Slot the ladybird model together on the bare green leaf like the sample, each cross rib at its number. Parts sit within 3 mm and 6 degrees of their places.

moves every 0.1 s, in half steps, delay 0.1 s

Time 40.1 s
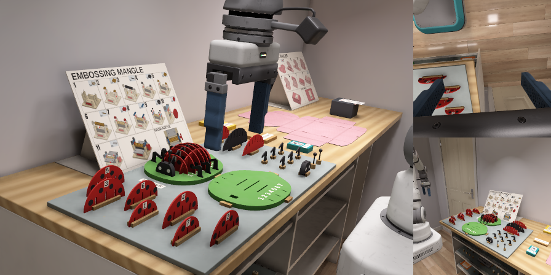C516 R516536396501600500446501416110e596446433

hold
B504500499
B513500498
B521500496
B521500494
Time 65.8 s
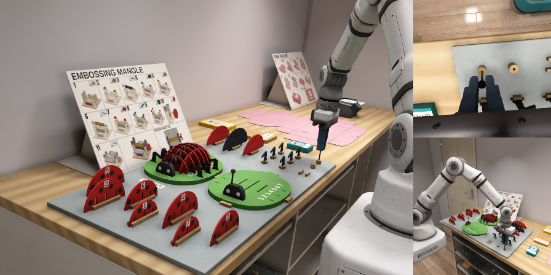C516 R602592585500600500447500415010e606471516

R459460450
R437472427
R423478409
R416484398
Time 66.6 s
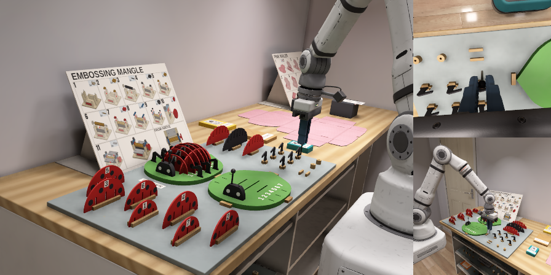C516 R578582555501600500447501415010e595455493

R413500397
R413502395
R413502395
R413502395
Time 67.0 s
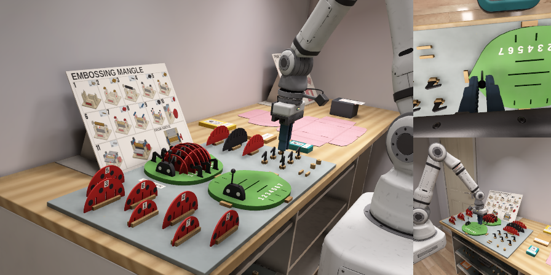C516 R560581534501600500447501415010e589451481

R415502397
R420504406
R426504417
R442506431
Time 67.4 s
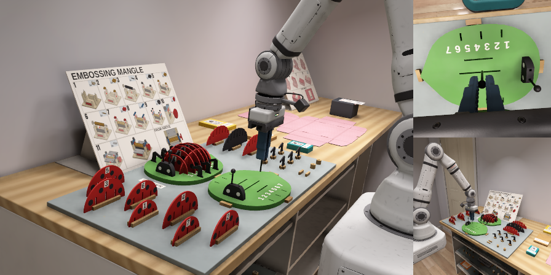C516 R544582513501600500447501415010e584450472

R454506446
R468508465
R480508480
R491504490
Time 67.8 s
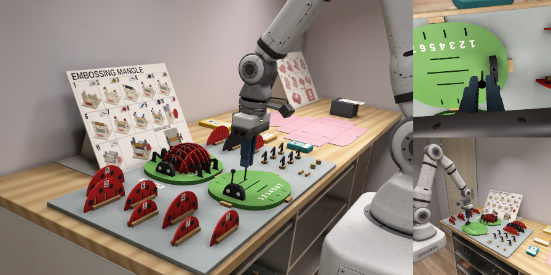C516 R534583501501600500447501415010e579450468

hold
hold
R500500500
hold
R497502497
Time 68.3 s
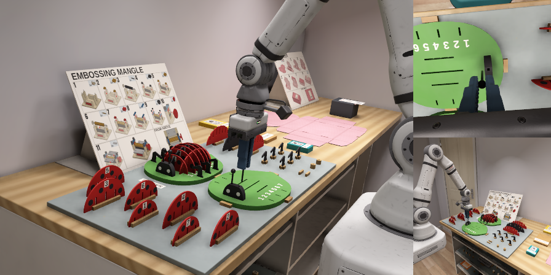C516 R533584500501600500447500415010e578450468

R494502493
R493502491
R495502492
R496502492
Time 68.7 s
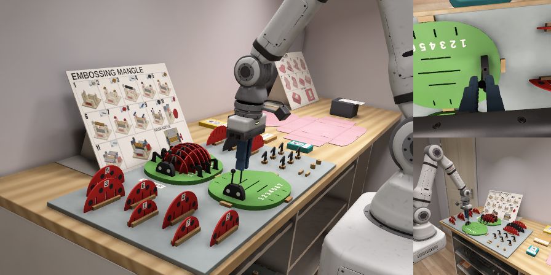C516 R532584499501600500447500415010e577451468

R498504495501500503500
R499504497
R501506498500500500500
R500508500
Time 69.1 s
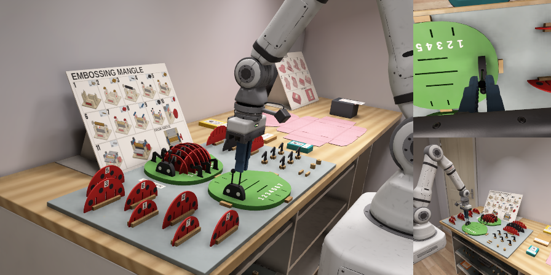C516 R532585498500600500447500415010e577451468

R498510499
R500508500
R500508500
R500510500
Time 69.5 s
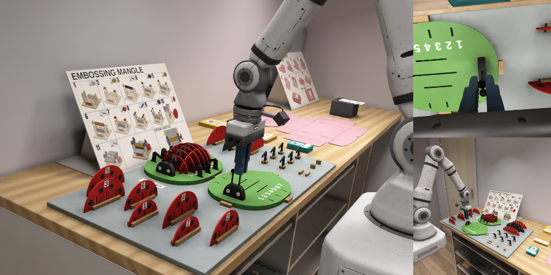C516 R532587498500600500447500415010e576451469

R500512500
R500512500
R500512500
R500510500
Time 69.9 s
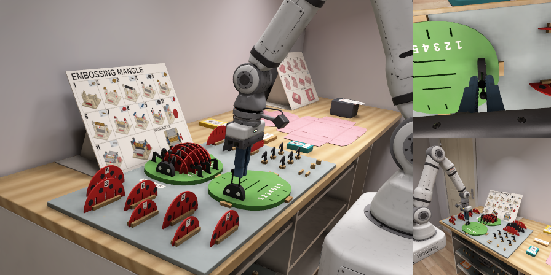C516 R531589498500600500447500415010e574452469

hold
R500500500
hold
hold
hold
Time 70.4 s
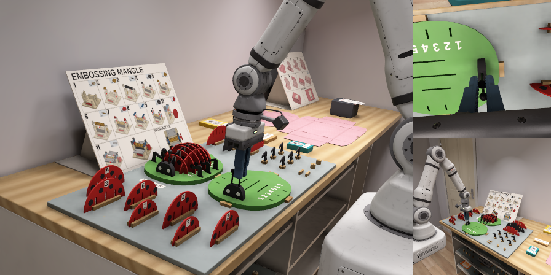C516 R531589498500600500447500415010e574452470

hold
hold
R500500500500500500512
hold
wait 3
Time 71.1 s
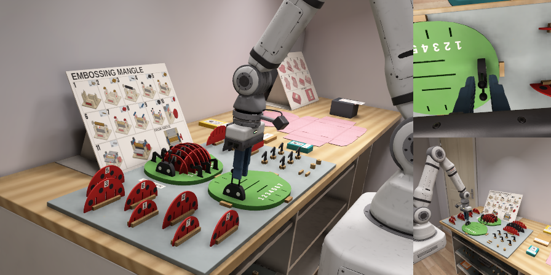C516 R531589498500600500447500415022e574452470

hold
R500488500
R502474501
R506462507500494500500
R511460515500486500500
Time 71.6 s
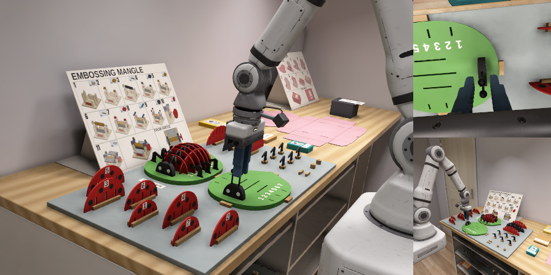C516 R531587498500600500447500415022e576451469

R524468539500472500500
R537478561500462500500
R550486578500452500500
R554490589500446500517
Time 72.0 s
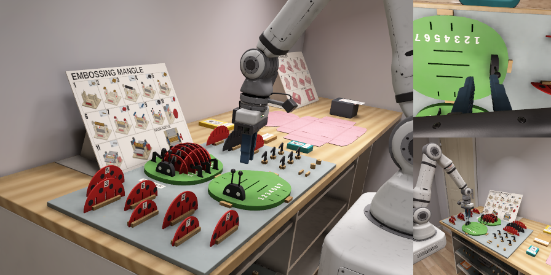C516 R536580505500600500462500407022e582449468

R557494592501442498500
R557496594501442498500
R557498594503442499500
R559500595502442501500
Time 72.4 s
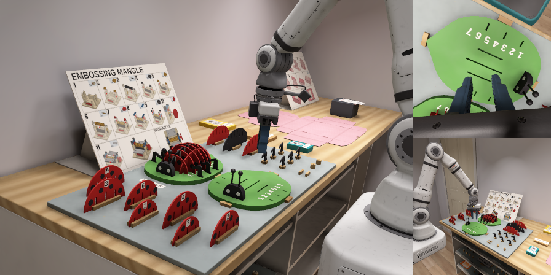C516 R547579523500600499500499400031e586450476

R559504593501442498500
R559506595501444498500
R557510594501444498500
R557516592501442498500
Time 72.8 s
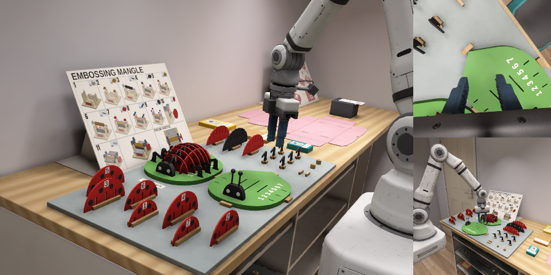C516 R559579542500600499539499408039e589453486

R553526586501444498500
R548536578500448500500
R536544558502456501500
R526546540503464499500
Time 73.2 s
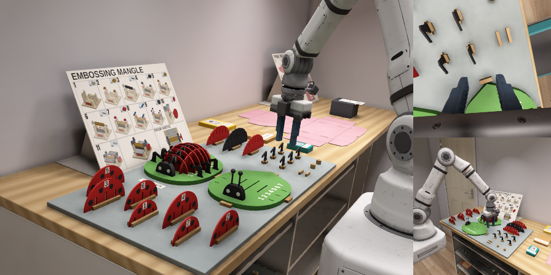C516 R569584560500600498571499430039e591459498

R512538519503474499500
R505528508500482500500
R502514501500492500500
R500504500
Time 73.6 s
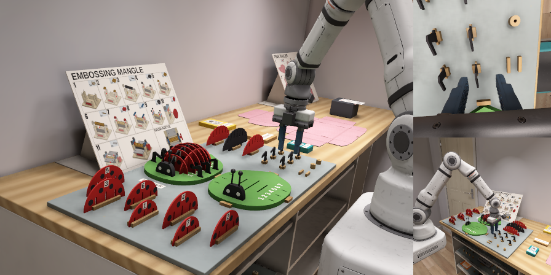C516 R573592565500600499584499446039e591464506

hold
hold
R495508502500500500480
R490516505
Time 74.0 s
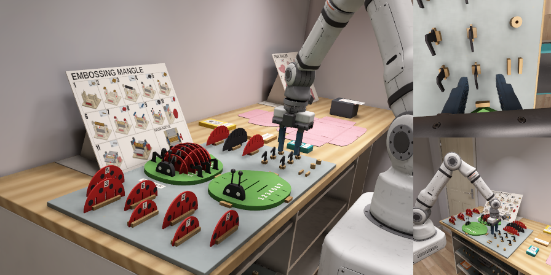C516 R573593565501600499584499446039e591465506

R487528506
R490534505
R495530502
R499520502502500501481
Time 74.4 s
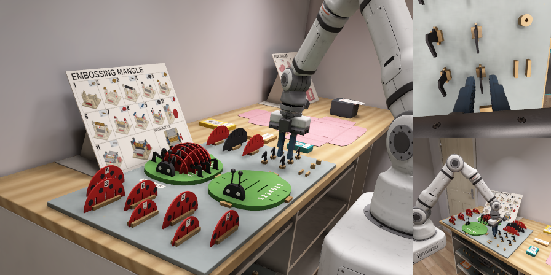C516 R571598566501600499584499446019e589468509

R499510502
hold
R500502500
hold
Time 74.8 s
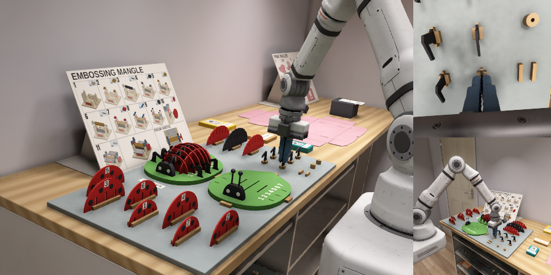C516 R570600566500600500584500446002e588469511

hold
R500490500
R499478497
R497470484500510500500
R493470467500524500500
